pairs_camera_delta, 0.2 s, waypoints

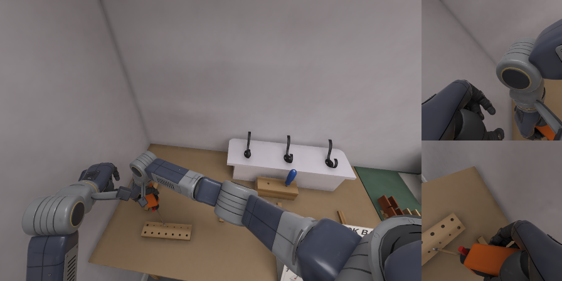R -246 231 732, 31 52 80, -94 31 15, 36, tips 5 20 123, 21 71 125, 4 72 125, -13 66 122, -28 67 109. L -293 135 556, -5 50 87, 20 86 -48, 13, tips 15 -27 124, 15 -67 126, 6 -43 74, -10 -41 66, -22 -39 60. Base. Camera 1707, 0 -70 -71

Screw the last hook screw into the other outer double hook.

R: position x=-3 y=-7 z=-3 rotation rx=+0.2 ry=-0.1 rz=+0.1 grip=-16 thumb thumb_x=+9 thumb_y=+37 thumb_z=-12 index index_x=-1 index_y=-24 index_z=-8 middle middle_x=+0 middle_y=-14 middle_z=-5 ring ring_x=+1 ring_y=-1 ring_z=+0 little little_x=+0 little_y=+0 little_z=+0 | L: position x=+1 y=+0 z=+0 rotation rx=+0.2 ry=-0.5 rz=-0.3 grip=+1 thumb thumb_x=+0 thumb_y=+0 thumb_z=+0 index index_x=+0 index_y=+0 index_z=+0 middle middle_x=+0 middle_y=+0 middle_z=+0 ring ring_x=+0 ring_y=+0 ring_z=+0 little little_x=+0 little_y=+0 little_z=+0 | base forward=+0 left=+0 turn_left=+0.0
